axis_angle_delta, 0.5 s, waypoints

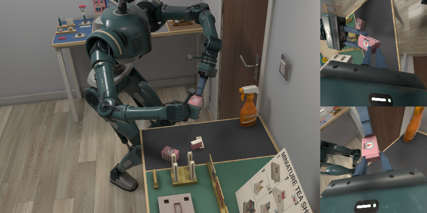R 505 -260 154, -6 86 -51, 100 3 -7, 36. L 505 -185 187, -4 -59 -81, -7 81 -58, 13. Base. Camera 1005 -1358 1060, -41 69 -59, 88 47 -6

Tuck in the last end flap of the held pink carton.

right position: 0.0 0.0 0.0; rotation: 0.82 0.44 -0.35 0.1; gripper: 3.4
left position: -0.1 3.4 -0.1; rotation: -1.00 0.01 0.08 6.5
